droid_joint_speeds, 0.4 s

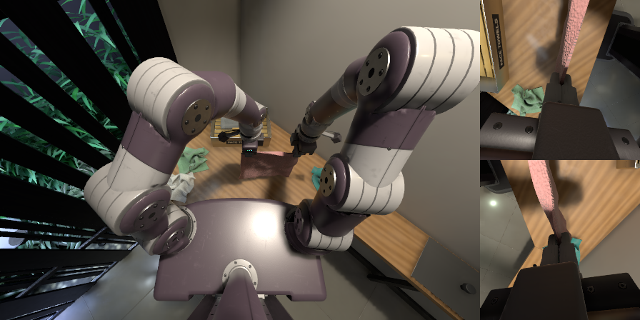R joints 6 16 4 135 0 24 -95, 340 -218 1067, 2 0 -100, 100 -1 2, 6. L joints -38 10 32 100 0 37 -53, 339 -33 1067, 1 -1 -100, -100 2 -1, 5. Torso joints 808. Base. Head 0 63. Camera 5 -1 1664, 45 0 -89, 0 -100 0

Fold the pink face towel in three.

[-0.48, -0.20, -0.03, 0.11, -0.02, 0.12, 0.49, 0.92, 0.28, -0.42, 0.04, 0.42, 0.00, -0.05, -0.26, 0.96, 0.000, 0.000, 0.000, 0.000, 0.00, 0.00]
